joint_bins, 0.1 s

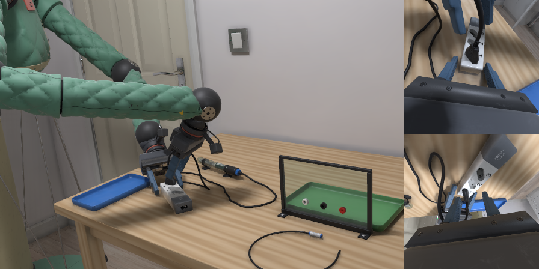R joints 13 64 -26 88 85 -100 44, 564 -625 80, -41 28 -87, -57 -82 1, 47. L joints 47 -14 -97 65 -147 21 20, 540 -579 18, 15 -83 -54, -98 -18 0, 61. Torso joints 857. Camera 502 -1774 494, 12 96 -27, 98 -15 -10

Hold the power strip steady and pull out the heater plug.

126 127 128 131 128 130 131 66 128 128 128 128 128 128 128 50 128
